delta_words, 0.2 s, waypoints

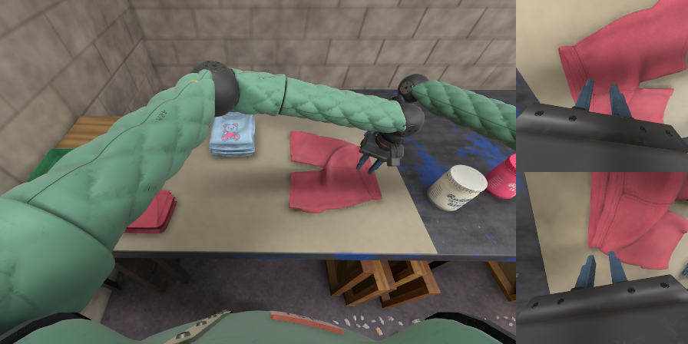R 442 615 665, -31 95 -3, -89 -30 -34, 25. L 361 598 482, -12 99 2, -92 -12 38, 30. Base. Head 0 52. Camera 1521, 0 79 61, 100 1 0

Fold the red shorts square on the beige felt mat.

R left 1 up 4 away 2 tipaway 2 ccw 7 tipright 3 open 4 L left 29 up 7 away 30 tipnear 1 cw 7 tipright 2 B500500500
